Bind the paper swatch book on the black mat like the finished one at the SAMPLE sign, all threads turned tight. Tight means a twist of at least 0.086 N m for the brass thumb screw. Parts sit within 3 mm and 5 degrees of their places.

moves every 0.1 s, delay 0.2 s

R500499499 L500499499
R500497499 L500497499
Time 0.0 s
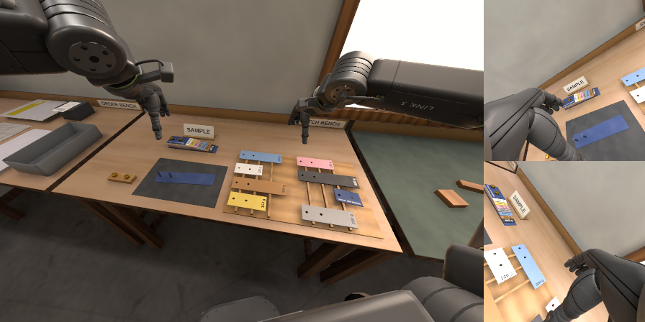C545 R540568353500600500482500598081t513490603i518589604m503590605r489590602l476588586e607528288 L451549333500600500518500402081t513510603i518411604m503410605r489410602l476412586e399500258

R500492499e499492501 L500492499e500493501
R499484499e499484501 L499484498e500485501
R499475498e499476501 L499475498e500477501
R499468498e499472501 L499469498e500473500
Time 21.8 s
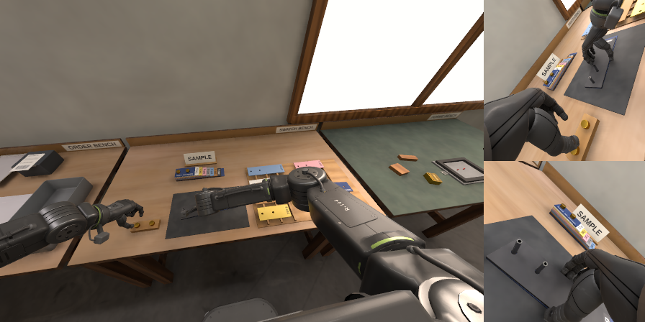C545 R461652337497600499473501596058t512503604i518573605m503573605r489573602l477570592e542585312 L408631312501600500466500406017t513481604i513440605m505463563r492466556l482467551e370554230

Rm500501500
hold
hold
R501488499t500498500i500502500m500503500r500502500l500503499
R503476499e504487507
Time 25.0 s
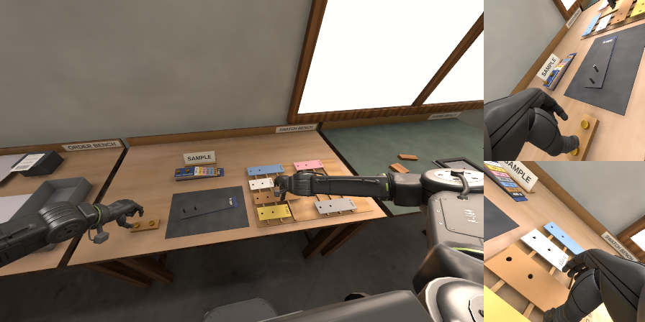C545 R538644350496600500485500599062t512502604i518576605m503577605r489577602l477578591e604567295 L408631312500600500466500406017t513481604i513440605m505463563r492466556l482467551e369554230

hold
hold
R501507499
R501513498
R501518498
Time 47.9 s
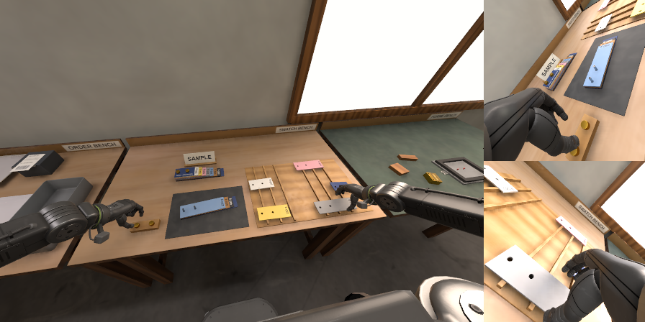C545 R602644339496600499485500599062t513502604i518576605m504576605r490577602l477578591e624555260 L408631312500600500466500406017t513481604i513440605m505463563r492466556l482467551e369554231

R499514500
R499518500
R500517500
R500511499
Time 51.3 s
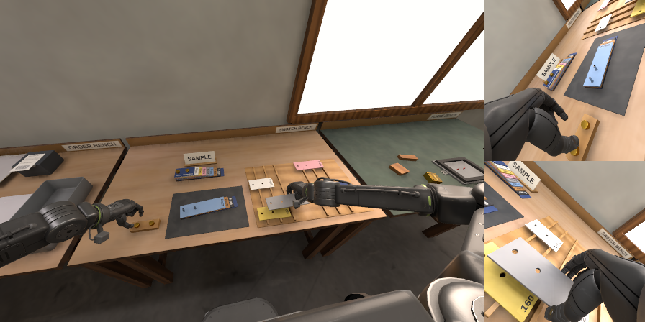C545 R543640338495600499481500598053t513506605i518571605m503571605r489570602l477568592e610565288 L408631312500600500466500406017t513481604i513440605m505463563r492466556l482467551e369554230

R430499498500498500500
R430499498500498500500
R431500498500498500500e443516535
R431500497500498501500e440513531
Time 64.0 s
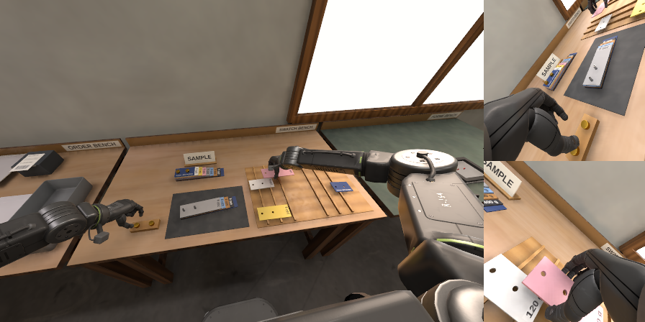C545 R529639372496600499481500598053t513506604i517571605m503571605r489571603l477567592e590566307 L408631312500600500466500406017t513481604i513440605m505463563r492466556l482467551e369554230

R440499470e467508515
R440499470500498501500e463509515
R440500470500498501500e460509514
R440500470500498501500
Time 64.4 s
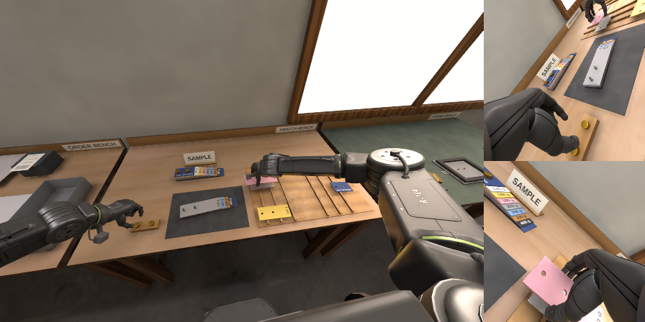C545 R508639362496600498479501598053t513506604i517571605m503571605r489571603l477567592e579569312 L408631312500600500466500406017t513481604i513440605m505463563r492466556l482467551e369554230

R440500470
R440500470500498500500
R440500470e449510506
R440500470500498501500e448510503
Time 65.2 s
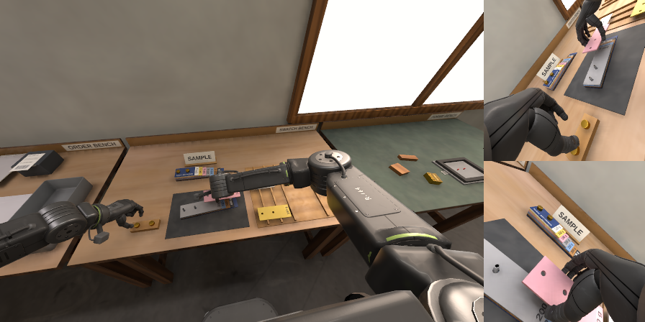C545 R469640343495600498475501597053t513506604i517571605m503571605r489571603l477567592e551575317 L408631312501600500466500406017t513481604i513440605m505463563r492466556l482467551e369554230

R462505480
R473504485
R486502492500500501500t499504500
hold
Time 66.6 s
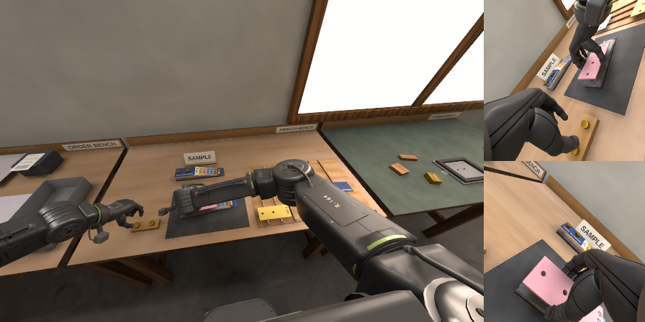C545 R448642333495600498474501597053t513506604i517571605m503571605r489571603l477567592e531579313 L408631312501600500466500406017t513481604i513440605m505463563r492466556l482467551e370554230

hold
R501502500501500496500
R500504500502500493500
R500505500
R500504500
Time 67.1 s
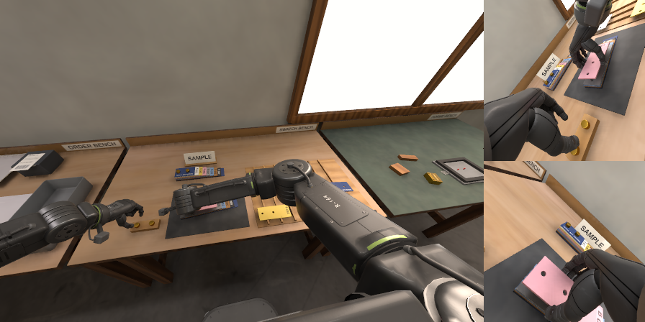C545 R448643333498600498474501597053t513506604i517571605m503571605r489571603l477567592e530579312 L408631312501600500466500406017t513481604i513440605m505463563r492466556l482467551e370554230

R501503499501500499500e498508496
R501502499e500510495
R501502499
R501503499
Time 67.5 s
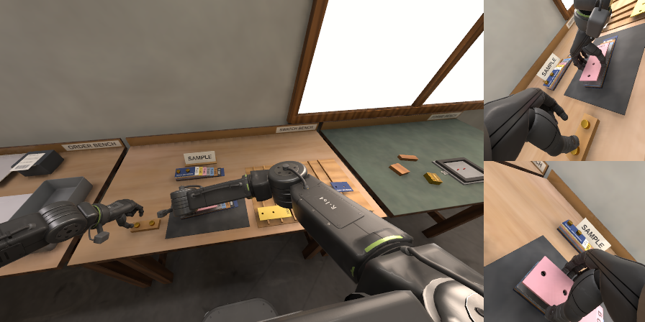C545 R448644333501600500474501597053t513506604i517571605m503571605r489571603l477567592e528581311 L408631312501600500466500406017t513481604i513440605m505463563r492466556l482467551e370554230

R501503499
R501503499
hold
hold
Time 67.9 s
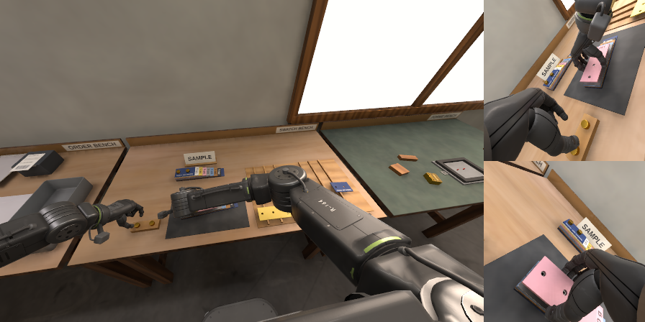C545 R448646333501600500474500597053t513506604i517571605m503571605r489571603l477567592e528583310 L408631312501600500466500406017t513481604i513440605m505463563r492466556l482467551e370554230

hold
R501504499
R501508499t500503500i500498500m500499500e499509496
R501508499t500501500i500499500e499510495
Rt500499500i500501500m500501500r500501500l500501500
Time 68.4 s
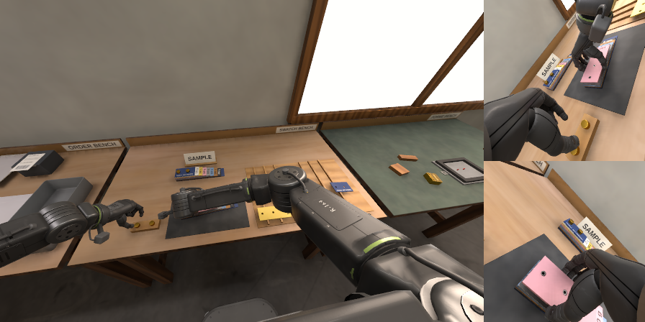C545 R448647333501600500474501597053t513506604i517571605m503571605r489571603l477567592e528584310 L408631312501600500466500406017t513481604i513440605m505463563r492466556l482467551e370554230

Rt500499500i500502500m500502500r500502500l500502500
Rt500498500i500503500m500503500r500503500l500503500
hold
Rr500502500l500503500
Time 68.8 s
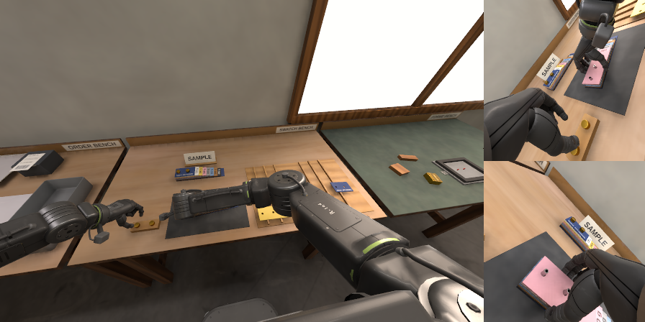C545 R448649333501600500474501597056t513505604i517573605m503573605r489573603l477569592e528586309 L408631312501600500466500406017t513481604i513440605m505463563r492466556l482467551e370554230

Rl500507500
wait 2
R502488499t500498500i500503500m500502500r500503500l500503499
R505478499l500502499
R518472499500501501500i500502500m500502500e516475516
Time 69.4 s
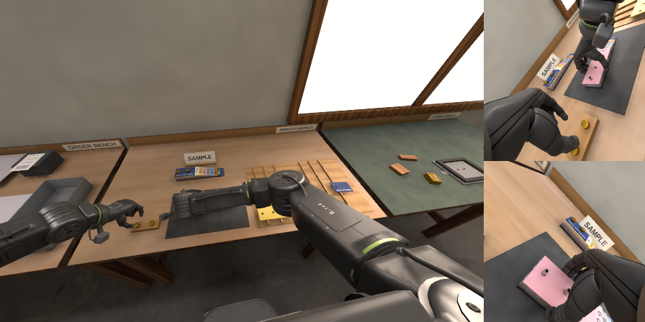C545 R448649333501600500474501597058t512504604i517574605m503574605r489575603l477577591e529585309 L408631312501600500466500406017t513481604i513440605m505463563r492466556l482467551e370554230

R535475498500502501500e528463522
R552484497500503501500e539458523
R563493496499503501500e550472516
R569499496499504501500e559487508
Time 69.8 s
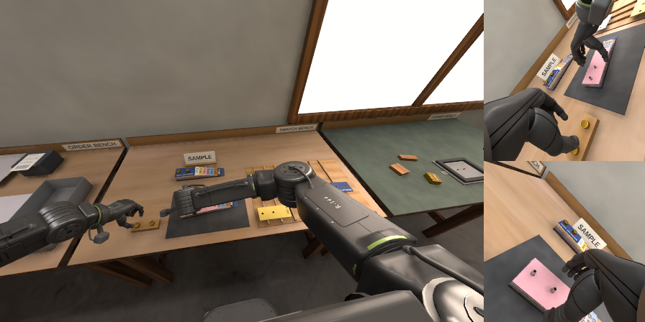C545 R455640333500600500475500597062t512502604i518577605m503576605r489577603l477578590e537575316 L408631312501600500466500406017t513481604i513440605m505463563r492466556l482467551e370554230

R570501496499504501500
R570501496499504501500
R570502496499504500500e564496492
R570502496499504500500e563493488
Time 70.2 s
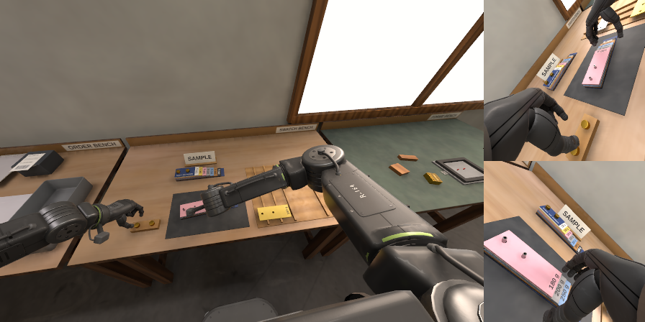C545 R477640332498600500479500598062t512502604i518577605m503576605r489577603l476578590e558572317 L408631312501600500466500406017t513481604i513440605m505463563r492466556l482467551e369554230

R570502496500503501500e563491483
R569502496500503501500e563490478
R569503495500503501500e561490473
R564505496499503500500
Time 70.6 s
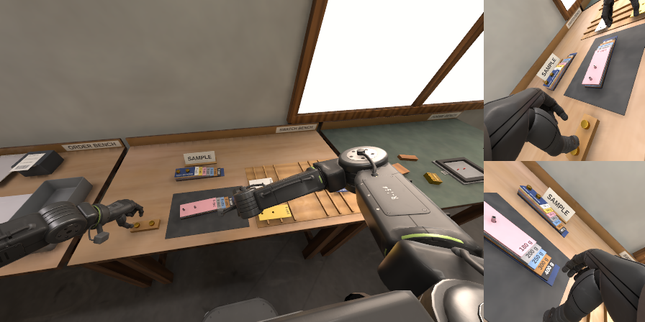C545 R500640331497600500483500599062t512502604i518577605m503576605r489577603l476578590e580569312 L408631312501600500466500406017t513481604i513440605m505463563r492466556l482467551e369554230

R557507496
R545508497499501500500
R532507497
R518505498
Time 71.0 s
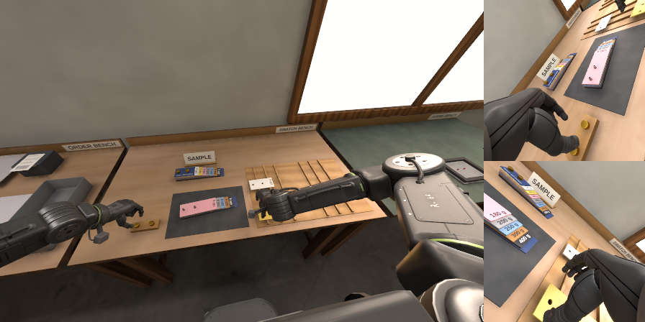C545 R521642330496600499486500599062t512502604i518577605m503576605r489577603l476578590e597567302 L408631312501600500466500406017t513481604i513440605m505463563r492466556l482467551e369554230

hold
hold
hold
hold
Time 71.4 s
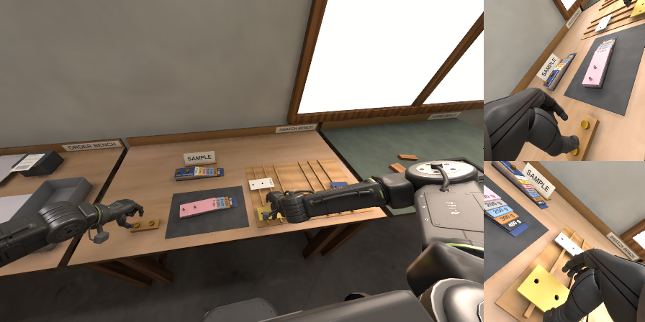C545 R527644330496600499486500599062t512502604i518577605m503576605r489577603l476578590e600567299 L408631312501600500466500406017t513481604i513440605m505463563r492466556l482467551e369554230

R501499499
R501500499
R501507499501501500500
R500514499
R500518498e493508504
R500516499
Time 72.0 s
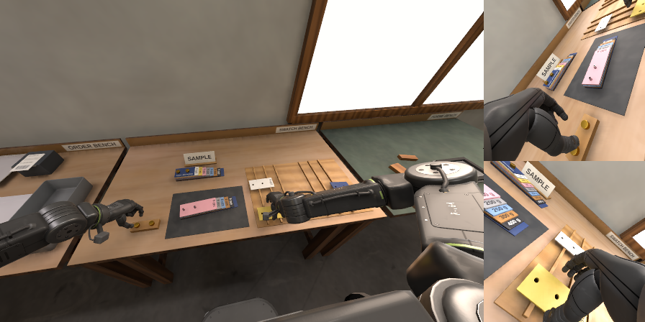C545 R527646330496600500487500599062t512502604i518577605m503576605r489577603l476578590e600568299 L408631312500600500466500406017t513481604i513440605m505463563r492466556l482467551e369554230

R501511499
hold
hold
Rt500503500i500498500m500497500r500499499l500493501
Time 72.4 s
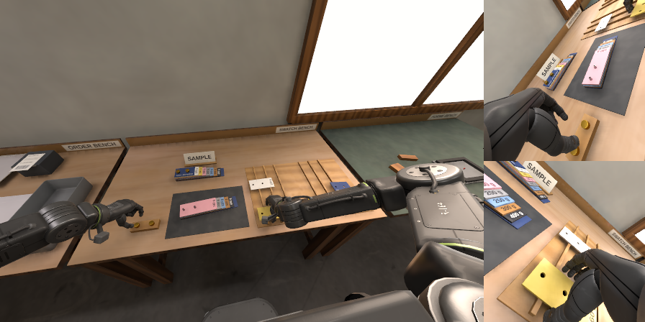C545 R527650330496600500487500599062t512502604i518577605m503576605r489577603l476578590e598569300 L408631312501600500466500406017t513481604i513440605m505463563r492466556l482467551e369554230

Rt500505500i500495500m500495500r500496499l500491501
Rt500505500m500495500l500491501
Rt500505500i500495500m500495500r500495500l500493500
Rt500505500i500495500m500495500r500494500l500493500
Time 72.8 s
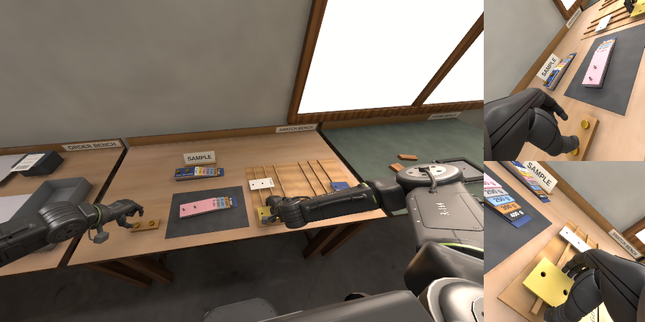C545 R527650330496600500487500599056t513505604i518574605m503573605r489575602l477571591e598570300 L408631312501600500466500406017t513481604i513440605m505463563r492466556l482467551e369554230

Rt500499500m501500500l500494500
Rt500504500i500499500m500499500r500495500l500502500
Rt500505500r501500500
Rt500506500
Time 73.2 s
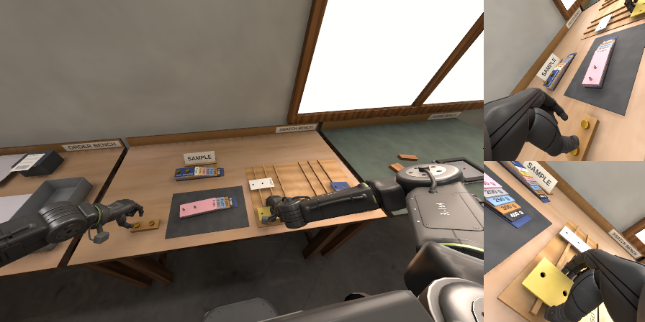C545 R527650330496600500487500599053t513505604i517570605m504571605r489570602l476563591e598570300 L408631312501600500466500406017t513481604i513440605m505463563r492466556l482467551e369554230

hold
hold
R500488499r499500500
R497477499i500498500
R485469500
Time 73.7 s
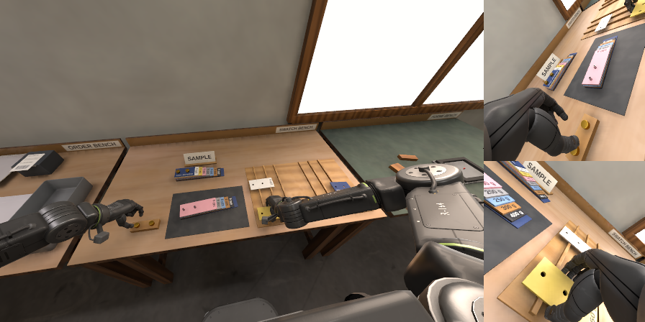C545 R527650330496600500487500599053t513506604i518571605m503571605r490571602l476568591e599569300 L408631312501600500466500406017t513481604i513440605m505463563r492466556l482467551e369554230

R470470500500499500500
R452478501500497500500e464497528
R440489502499496500500e449503533
R434497503500496500500e440506533
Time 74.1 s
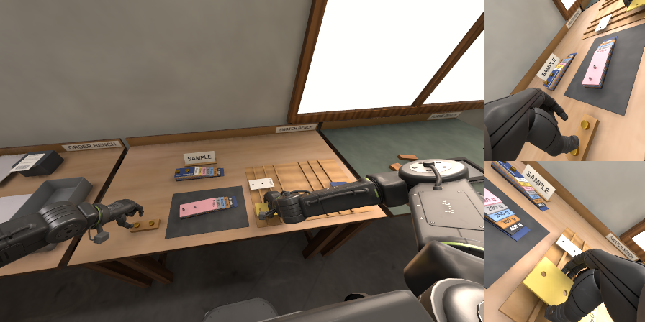C545 R523642330496600500487500599053t513506604i518571605m503571605r489571602l476568591e597567302 L408631312500600500466500406017t513481604i513440605m505463563r492466556l482467551e369554230

R432500502500496500500
R432500501500496500500e435508523
R432500501500496500500e431500520
R432499501500496500500e431497515
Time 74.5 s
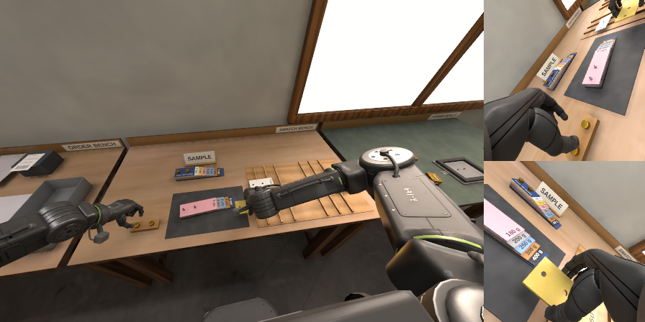C545 R502639331497600499482500598053t513506604i518571605m503571605r489571602l476568591e579568313 L408631312500600500466500406017t513481604i513440605m505463563r492466556l482467551e369554230

R432500502500496500500e433499509
R432500502500496500500e436505502
R433501502501496501500e438507497
R438503501501497501500e442507493
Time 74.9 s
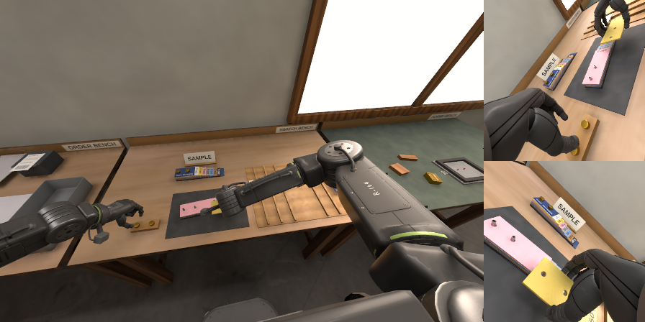C545 R475640332498600498477501597053t513506604i518571605m503571605r489571602l476568591e550569318 L408631312501600500466500406017t513481604i513440605m505463563r492466556l482467551e369554230

R445505501
R457505501
R469504501e471513489
R484503501e485512492
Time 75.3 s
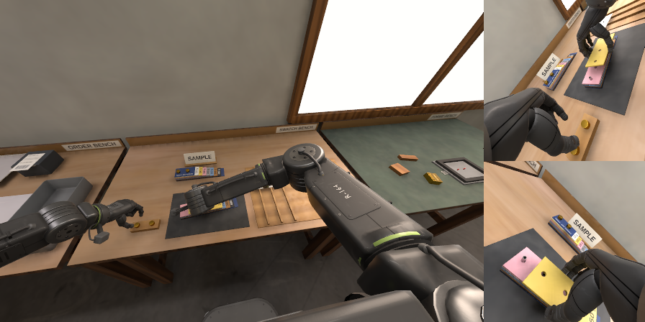C545 R454641332498600498474501597053t513506604i518571605m503571605r489571602l476568591e532572315 L408631312501600500466500406017t513481604i513440605m505463563r492466556l482467551e370554230

Rt498504500r501499500e494507496
R500500500
hold
R501499499
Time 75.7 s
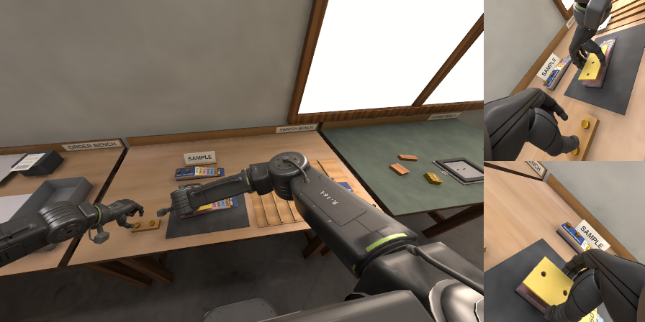C545 R448643333497600499474501597053t512506604i518571605m503571605r489571602l476568591e528574314 L408631312501600500466500406017t513481604i513440605m505463563r492466556l482467551e370554230

Rt501504500
R501500499
R502502501500501499500e498505498
R502504501500501498500e497510496
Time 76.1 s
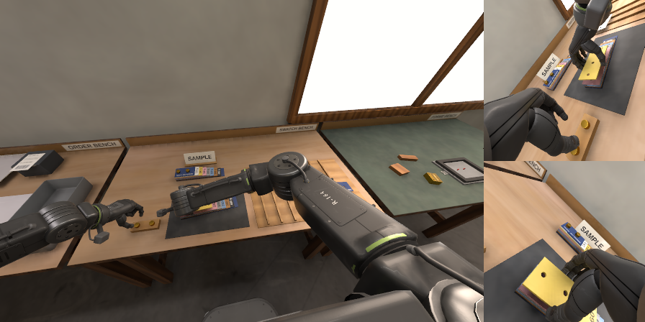C545 R448642333497600499474500597053t512506604i518571605m503571605r490571602l476568591e528574314 L408631312501600500466500406017t513481604i513440605m505463563r492466556l482467551e370554230

R501504500e498512495
R501503499e500511496
R501502499e501511496
R502502500e501511496
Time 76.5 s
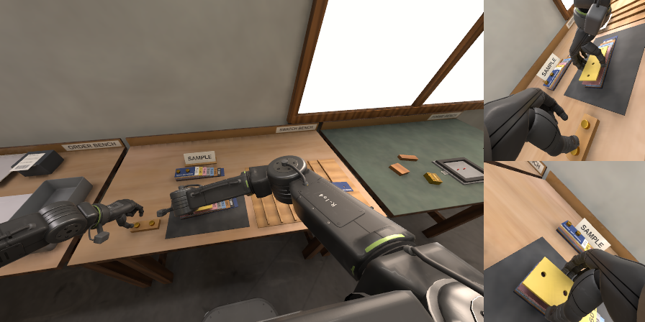C545 R448644333499600499475501597053t512506604i518571605m503571605r490571602l476568591e528578312 L408631312501600500466500406017t513481604i513440605m505463563r492466556l482467551e370554230

R501502500e501511496
R502503499e500508497
R501503499e499507497
R501503499e499504498
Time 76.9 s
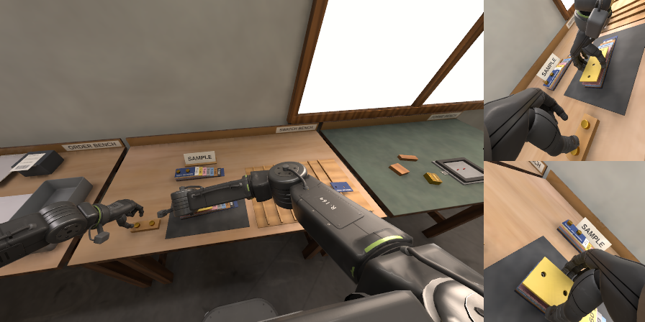C545 R448645333499600499475501597053t512506604i518571605m503571605r490571602l476568591e528581311 L408631312501600500466500406017t513481604i513440605m505463563r492466556l482467551e370554230

R501502499
hold
hold
hold
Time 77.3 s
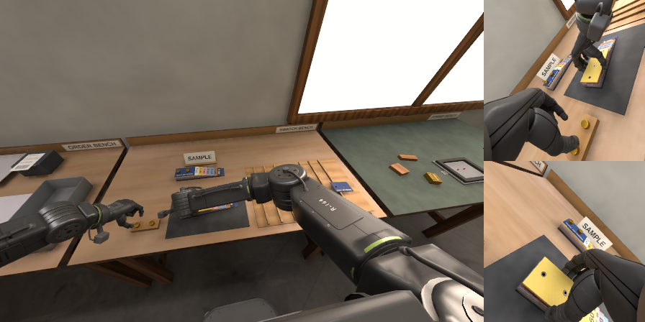C545 R448646333499600499475501597053t512506604i518571605m503571605r490571602l476568591e528582311 L408631312501600500466500406017t513481604i513440605m505463563r492466556l482467551e370554230

R501502499
R501504499t501503500i500499500r499500500
R501504499t500501500m500499500r499500500
Rt500499500i500501500m500501500r500501500
Rt500499500i500502500m500502500r501502500l500502500
Rt500498500i500502500m500503500r501503500l500503500
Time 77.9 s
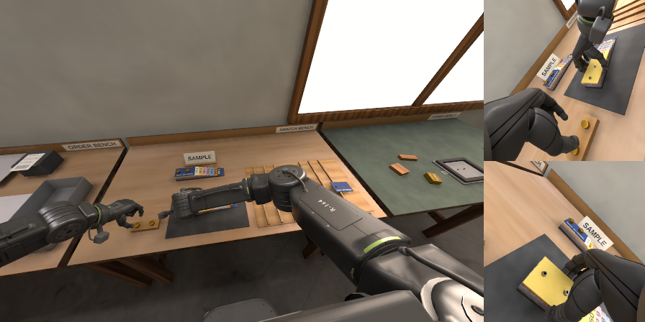C545 R448647333499600499475501597053t513506604i518571605m503571605r489571602l476568591e528583311 L408631312501600500466500406017t513481604i513440605m505463563r492466556l482467551e370554230

Rt500498500i500502500
Rm500502500r500502500l500503500
Rl500507500
Ri500501500
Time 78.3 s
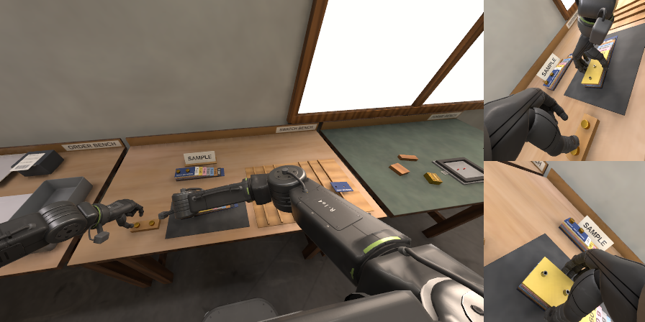C545 R448647333499600499475501597058t513504604i518574605m503574605r490574602l476572591e528583311 L408631312501600500466500406017t513481604i513440605m505463563r492466556l482467551e370554230

Rt500501500
Rl501500500
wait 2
R502488500t500498500i500502500m500502500r500503500l500502499
R506478501
R521475508500501500500
R537480515500502501500e535487513
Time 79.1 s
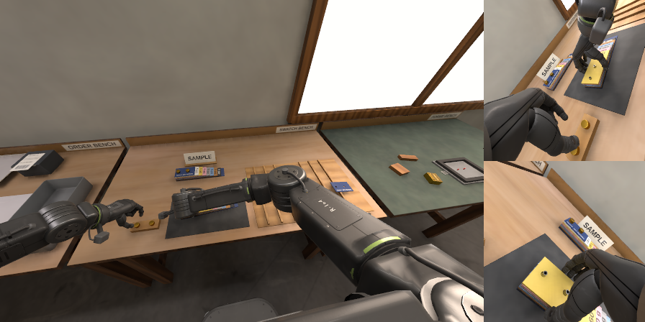C545 R448647333499600499475501597059t513504604i518575605m503575605r490575602l477577591e528582311 L408631312501600500466500406017t513481604i513440605m505463563r492466556l482467551e370554230

R552489522e548489513
R559495525500502501500e554490510
R563499526500502500500e555492506
R563500527500502500500e554492502
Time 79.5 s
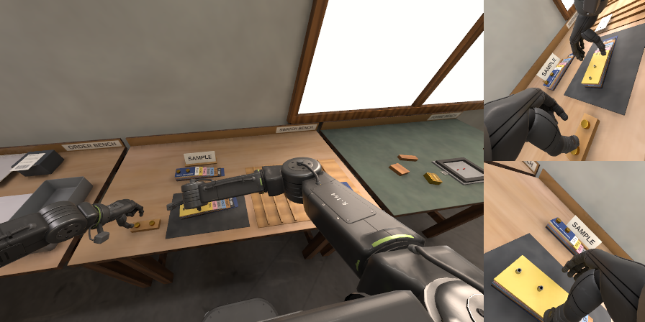C545 R458640338498600499476500597062t513502604i518576605m503576605r490577602l477579590e539578315 L408631312501600500466500406017t513481604i513440605m505463563r492466556l482467551e370554230

R563501527500503500500e554492498
R563501527e552493495
R563501526500503501500e551492492
R563501526e548491490
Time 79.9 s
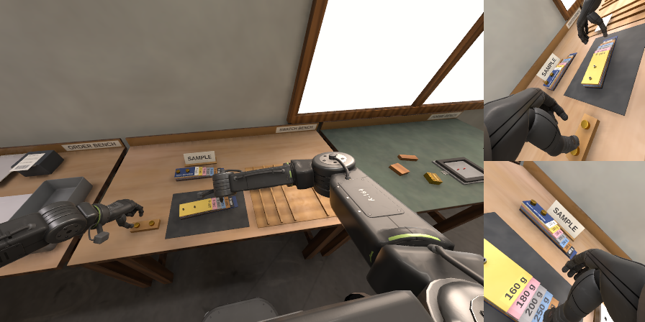C545 R481640348498600499479500598062t513502604i518576605m503576605r490577602l477579590e563575316 L408631312501600500466500406017t513481604i513440605m505463563r492466556l482467551e369554230

R563501527500502501500e544491488
R562502526500502501500e540491487
R558504525
R552507522
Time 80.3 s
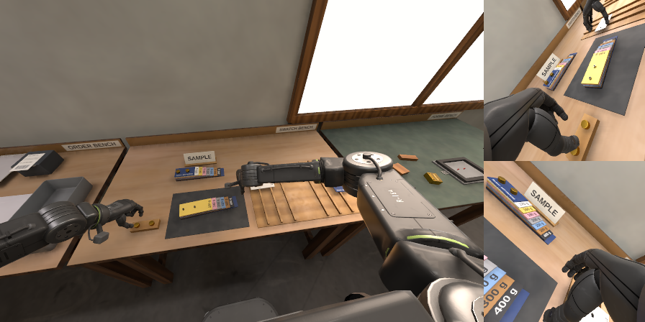C545 R499640356497600499481500598062t513502604i518576605m503576605r490577602l477579590e575573313 L408631312501600500466500406017t513481604i513440605m505463563r492466556l482467551e369554230

R542508517
R530507512
R517504506
hold
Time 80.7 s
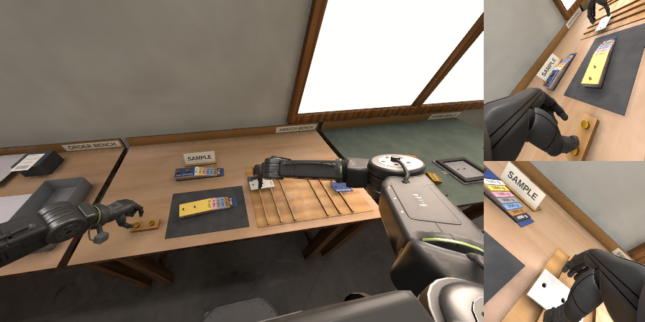C545 R519643365496600499482500598062t513502604i518576605m503576605r490577602l477579590e587571308 L408631312501600500466500406017t513481604i513440605m505463563r492466556l482467551e369554230

hold
hold
hold
hold
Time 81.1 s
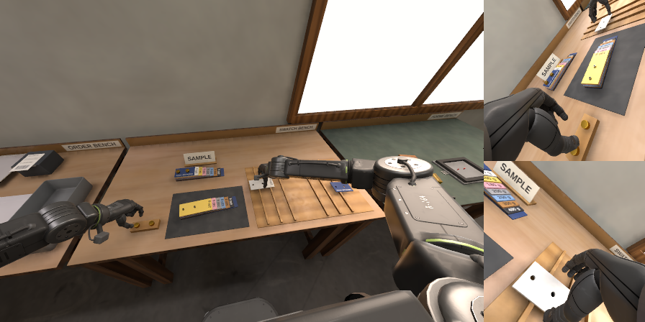C545 R521644366496600499483500598062t513502604i518576605m503576605r490577602l477579590e588571307 L408631312501600500466500406017t513481604i513440605m505463563r492466556l482467551e369554230

hold
hold
R500500499
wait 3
R501506499500501500500
R501513499
R501517499
R500516499
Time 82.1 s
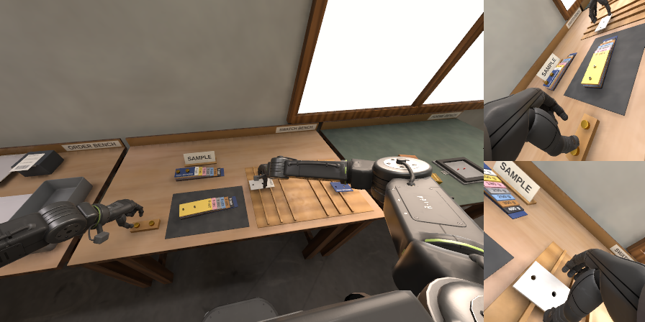C545 R521646366496600499483500599062t513502604i518576605m503576605r490577602l477579590e587572307 L408631312501600500466500406017t513481604i513440605m505463563r492466556l482467551e369554230

R501510499
R501505498
hold
Rt500503500i500498500m500497500r500497500l500493502
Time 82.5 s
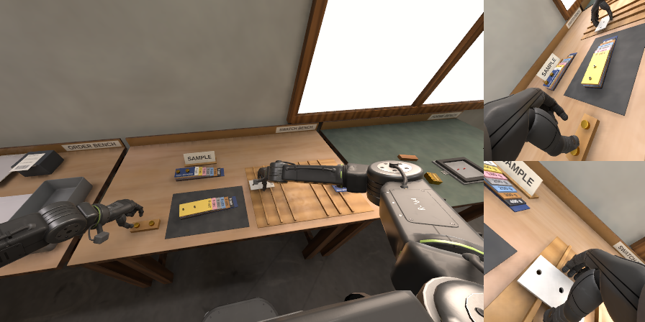C545 R521650366496600499483500599062t513502604i518576605m503576605r490577602l477579590e586574307 L408631312501600500466500406017t513481604i513440605m505463563r492466556l482467551e369554230

Rt500505500i500495500m500495500r500495500l500490502
Rt500505500r500495500
Rt500505500i500495500m500495500r500495500l500495500
Rt500501500i500495500m500495500r500495500l500496500
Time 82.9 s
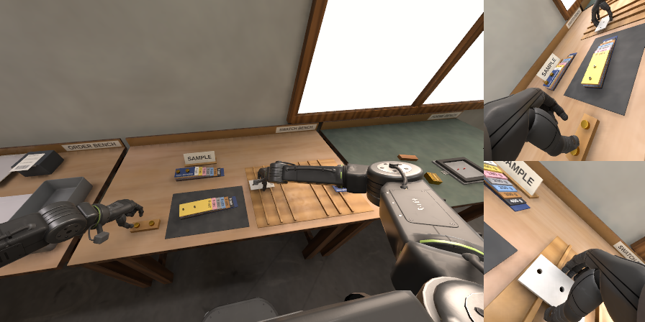C545 R522650366496600499483500599054t513506604i518573605m503573605r490573602l477570592e586574307 L408631312501600500466500406017t513481604i513440605m505463563r492466556l482467551e369554230

Ri500499500m500500499r500494500l500500499
Rt500505500r500496500l500501500
Rm500501500r499500500
Ri500499500m500499500r500499500l501500500
